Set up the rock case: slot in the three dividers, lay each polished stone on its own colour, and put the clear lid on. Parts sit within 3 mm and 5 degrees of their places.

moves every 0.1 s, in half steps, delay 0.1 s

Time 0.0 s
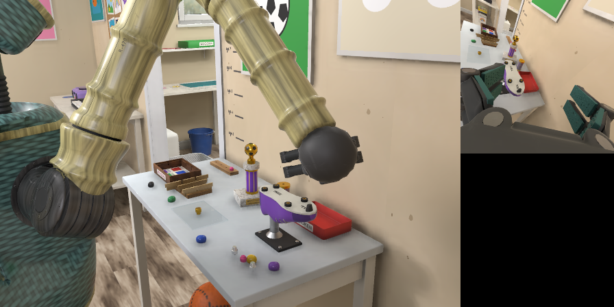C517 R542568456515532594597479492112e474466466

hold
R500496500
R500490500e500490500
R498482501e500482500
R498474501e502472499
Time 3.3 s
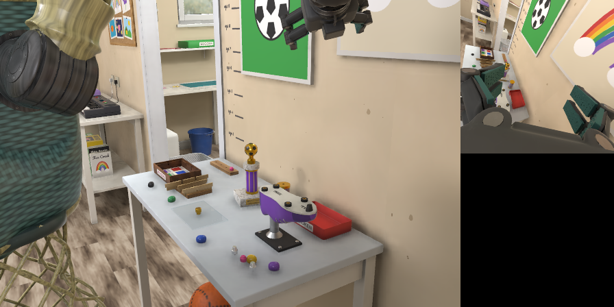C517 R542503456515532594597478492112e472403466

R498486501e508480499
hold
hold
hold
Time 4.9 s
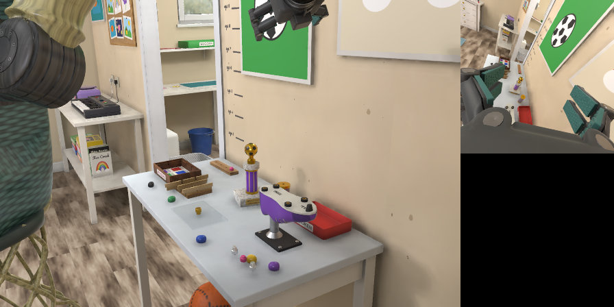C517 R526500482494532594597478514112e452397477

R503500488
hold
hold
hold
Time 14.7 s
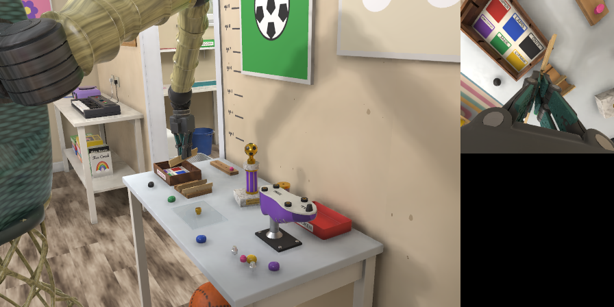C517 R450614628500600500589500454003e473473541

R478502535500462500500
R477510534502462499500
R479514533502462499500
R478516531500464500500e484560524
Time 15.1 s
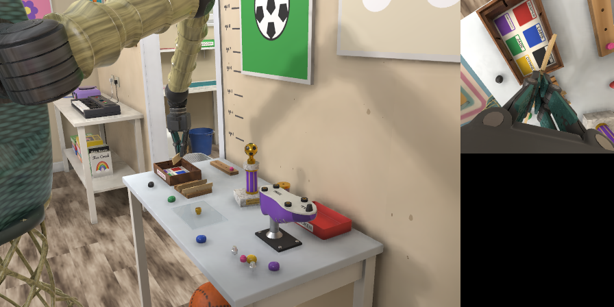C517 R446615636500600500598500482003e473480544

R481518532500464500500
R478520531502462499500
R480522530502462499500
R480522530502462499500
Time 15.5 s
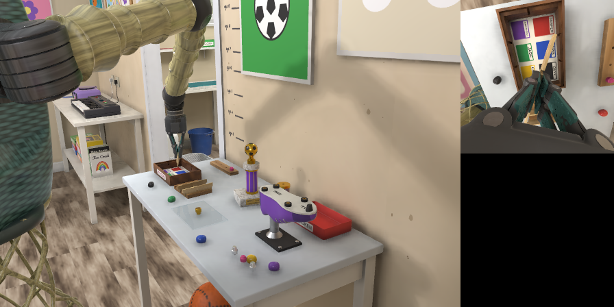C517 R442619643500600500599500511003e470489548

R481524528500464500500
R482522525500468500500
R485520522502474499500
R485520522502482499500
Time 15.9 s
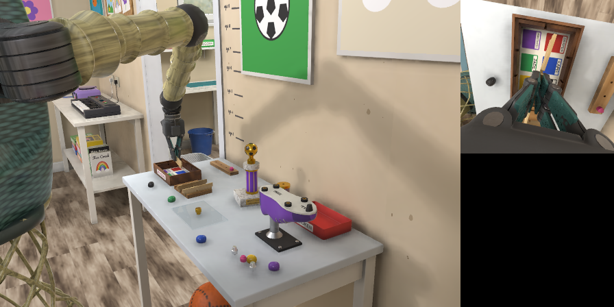C517 R438624650500600499593501538003e467499551

R485518522502488499500
R489512511
R496504502500498500500
hold
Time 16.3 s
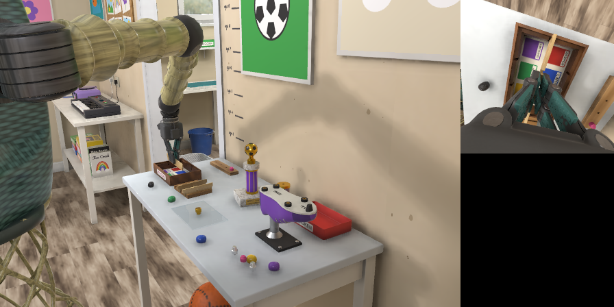C517 R436627654500600500588500547003e463505553

hold
hold
R497500499
hold
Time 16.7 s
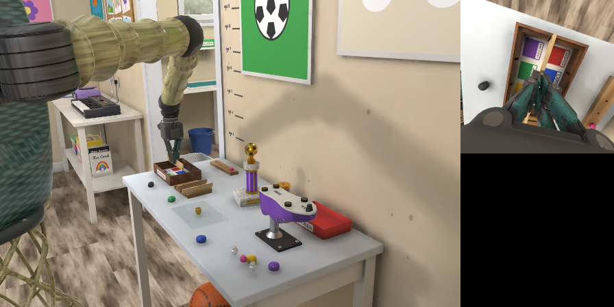C517 R436627654500600500588500547003e463505553

hold
R497506499
R496514502502498499500
R498516501
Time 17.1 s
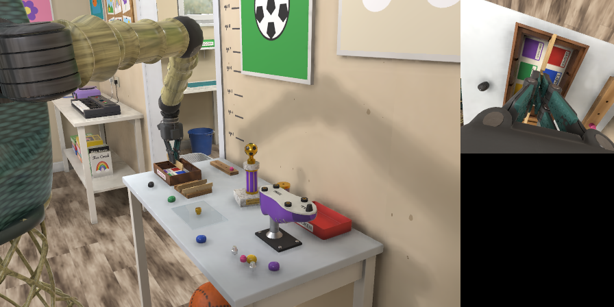C517 R436628654500600500588500548003e463506553

R500510500
R499504498
hold
hold
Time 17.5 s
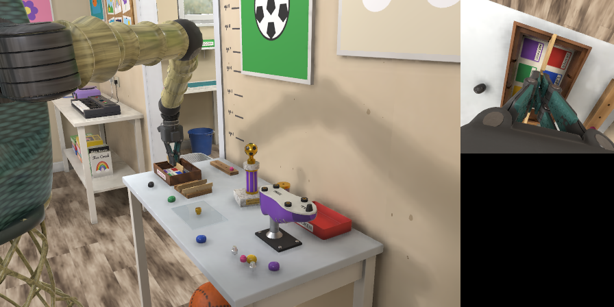C517 R436630655500600501588500548003e463508553

R497500499
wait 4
R499502498
R499504498
R498508496
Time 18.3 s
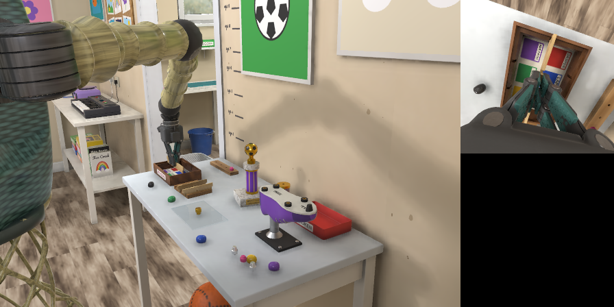C517 R436630655500600501588500548003e463508554

R498510496
R497512499
R497512499
R499514498
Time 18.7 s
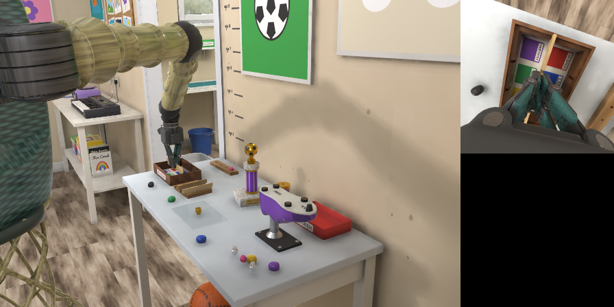C517 R436633655500600501588500548003e462509554

R499514498
R498498496
hold
hold
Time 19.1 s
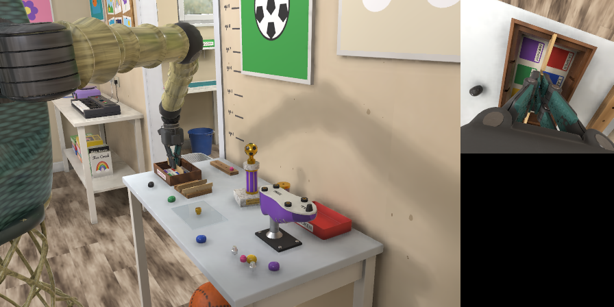C517 R436633655500600501588500548003e463510553

hold
hold
hold
R497502499500500500500
R497506499
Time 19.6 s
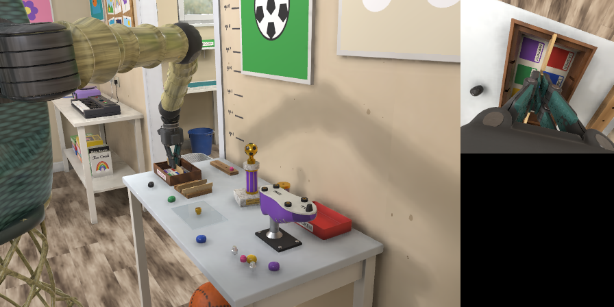C517 R436633655500600500588500548003e462510554

R497510499
R499514498
R499500498500500500500
R497500499499500498500
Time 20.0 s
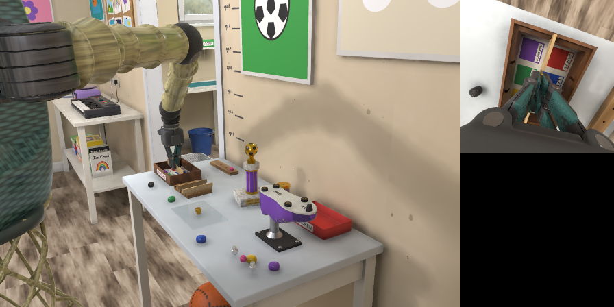C517 R436633655499600501588500548003e463511554

R497500499
hold
hold
hold
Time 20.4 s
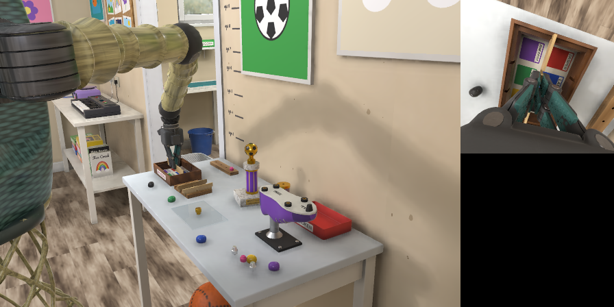C517 R436633655500600501588500548003e462510554

hold
R498502496497500499500
R498504496
hold
hold
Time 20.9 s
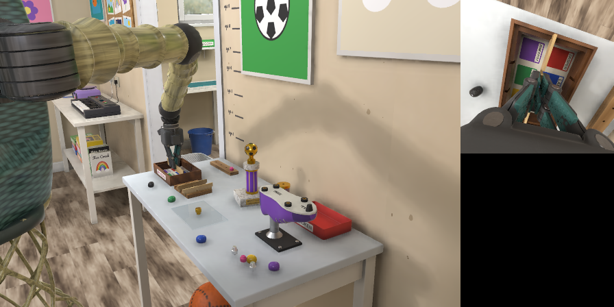C517 R436633655500600501588500548003e462511554

hold
R500506496497496499500
hold
R498506496497496499500
hold
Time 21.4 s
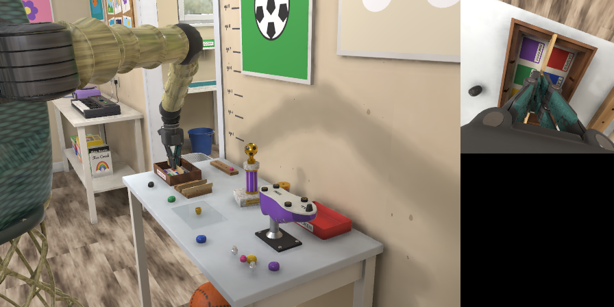C517 R436633655499600501587500549003e463511553

R498506496497500499500
R498510496
R498514496
hold
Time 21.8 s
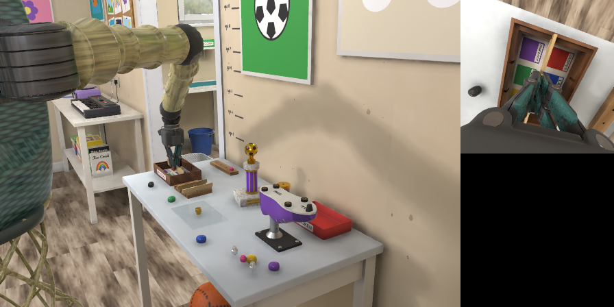C517 R436634655499600502587500549003e463511553

R498510496
hold
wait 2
R496506495497498497500
hold
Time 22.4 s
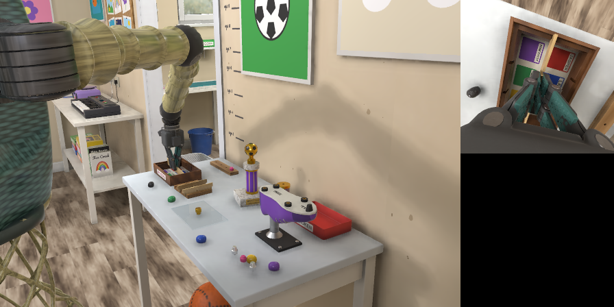C517 R436635655499600502587501549003e463512553

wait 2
R498506496
R498506496497500497500
R498506496497502497500
hold
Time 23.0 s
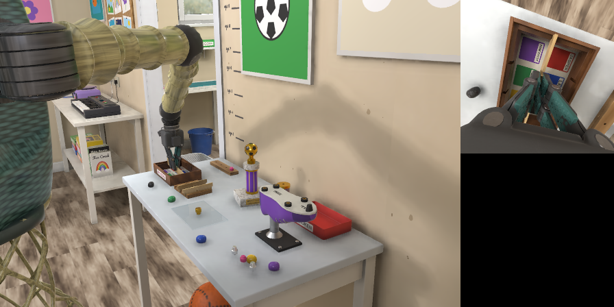C517 R436635655499600502587500549003e463512553

R498508496497498499500
hold
hold
hold
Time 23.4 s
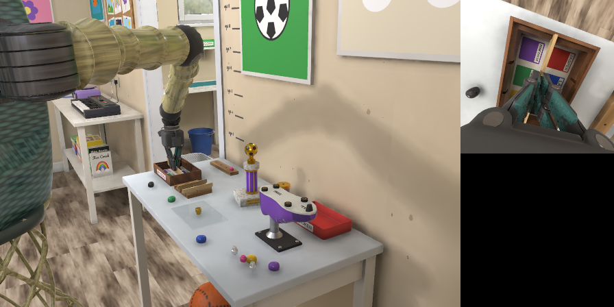C517 R436635655499600502587500549003e463512553

R498506496497500497500
hold
R499506498497502497500
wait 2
R498506496497498499500
R498506494497496499500
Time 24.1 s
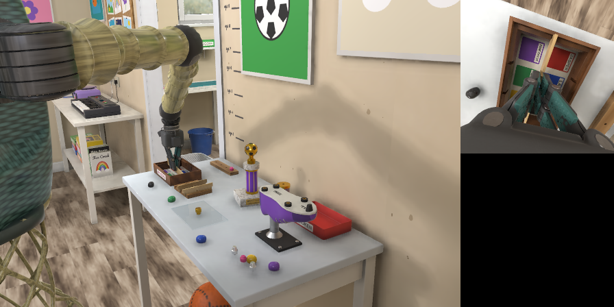C517 R436635655499600502588500548003e463512554

R496506495
hold
R498506496497500497500
hold
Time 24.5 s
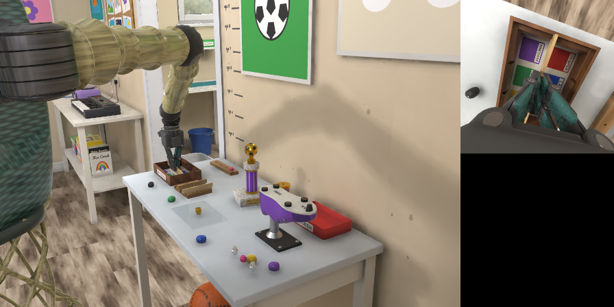C517 R436635655499600502587500549003e463512553

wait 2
R496506495495498498500
R496506495495496498500
hold
R496506495497498499500
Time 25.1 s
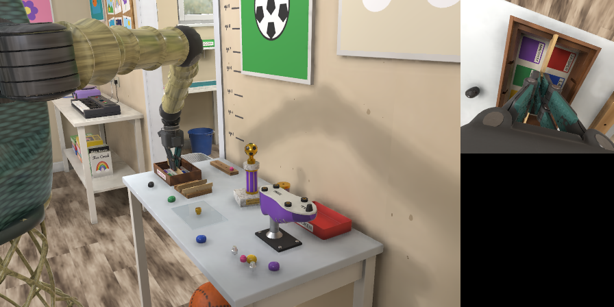C517 R436635655499600501587500549003e463512554

R498506496497500499500
R499506498497502499500
R501506497
R499506498
R498506496
hold
R498506496499498498500
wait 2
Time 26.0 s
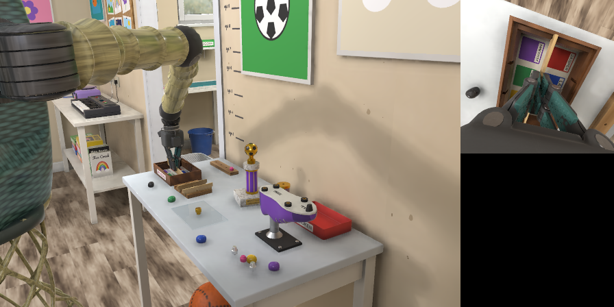C517 R436635655500600501587500549003e463512554

R498506496497500499500
R499506498497502499500
hold
R501508497
hold
R498508496499498498500
R496508495499496498500
hold
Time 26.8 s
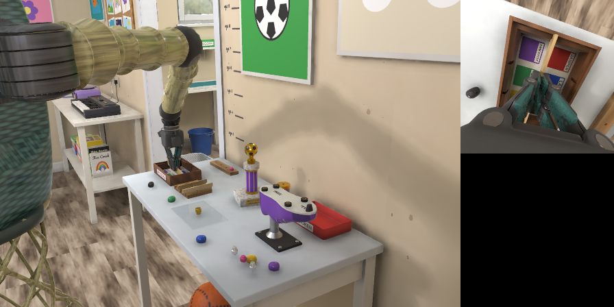C517 R436635655500600501587500549003e462512554

hold
R498508496
R498508496498500501500
hold
hold
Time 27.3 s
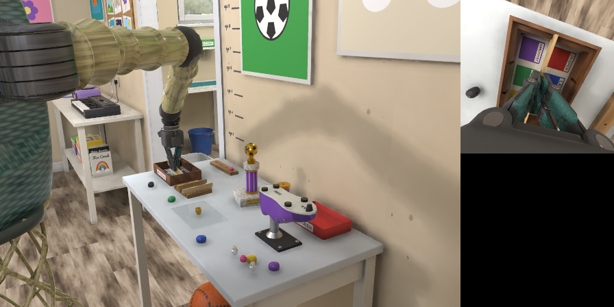C517 R436635655499600501587500549003e462513554

R498512496497500499500
R498516496497500497500
R497518497
R497522497494498496500
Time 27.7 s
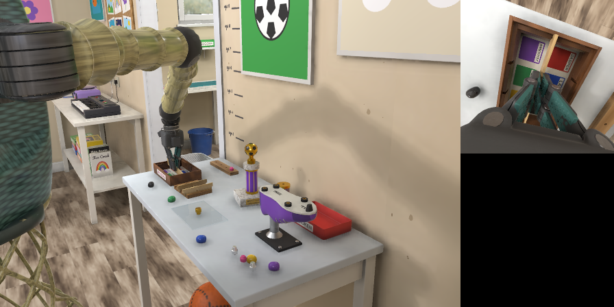C517 R436635655500600501587500549003e462513554

R497526497
R497528497494500496500
hold
R498528496
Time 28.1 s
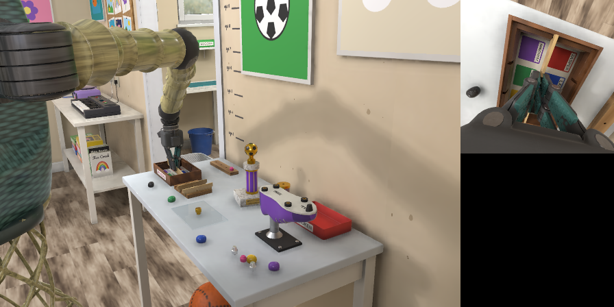C517 R436635655502600498587500549003e460514555

hold
hold
R496518495497498499500
R496510495497496499500
R494508496
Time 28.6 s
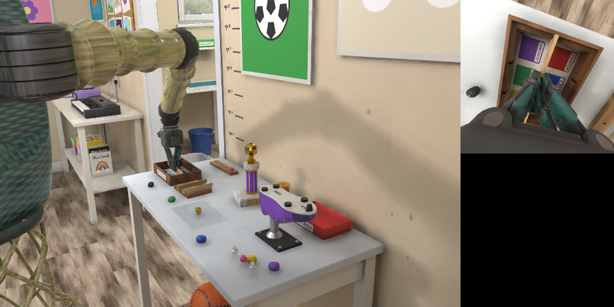C517 R436635655502600498587500549003e460514555

R493508494497496499500
R496508495
R498508496497500499500
R499506498500504500500
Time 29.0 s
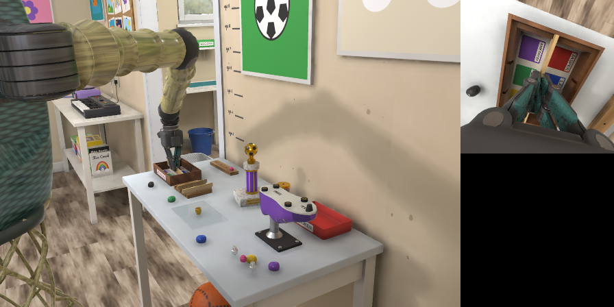C517 R436636655502600497587500550003e460514555

R500506500
R499506498
R497506497502500499500
hold
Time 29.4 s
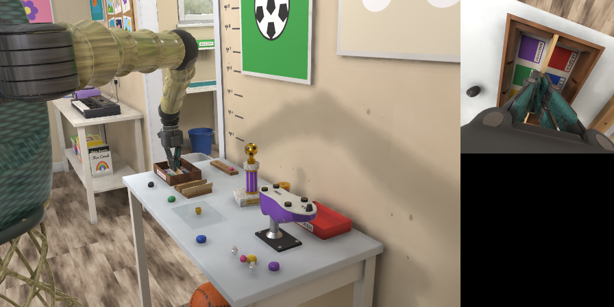C517 R436636655502600496587500549003e459515555

hold
R497510497500500500500
R497512497498500501500
R497514499498500501500
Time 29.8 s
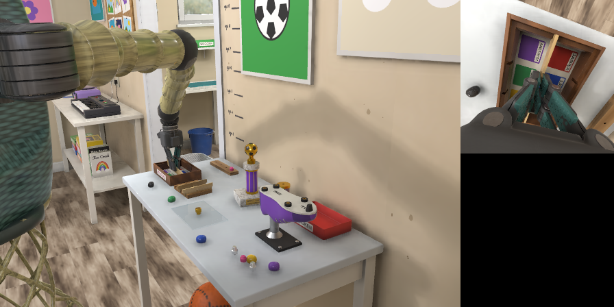C517 R436636655503600496587500549003e459515555

R497516497500500500500
R497516497500500500500
R497520497
R497520497499500498500
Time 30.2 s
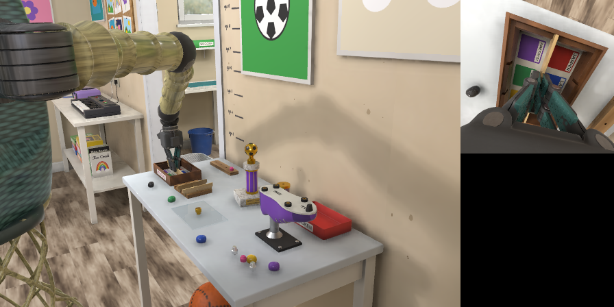C517 R436636655503600494587500549003e458516556

hold
hold
R499514498498502501500
R499508498
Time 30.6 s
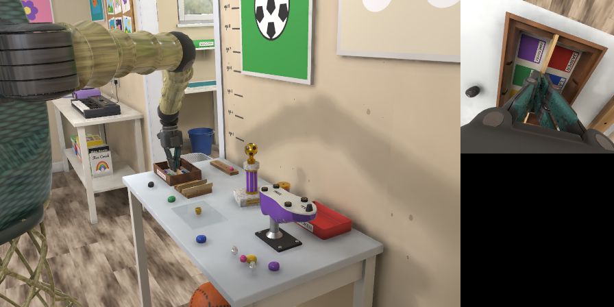C517 R436636655504600494587500549003e457516556

R502508499499504498500
R502508499499504498500
R499508498499502498500
R497508497499498498500
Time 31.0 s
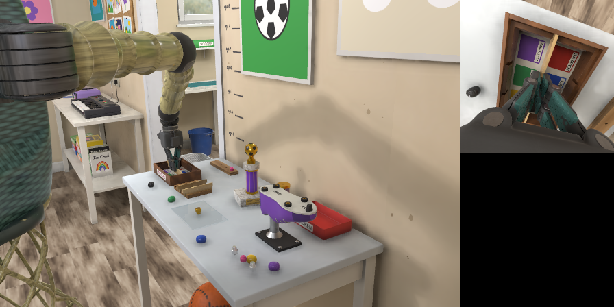C517 R436636655503600494587500548003e458517556

R494508496500496500500
R494508496500494500500
R497508497500496500500
R497508497500500500500
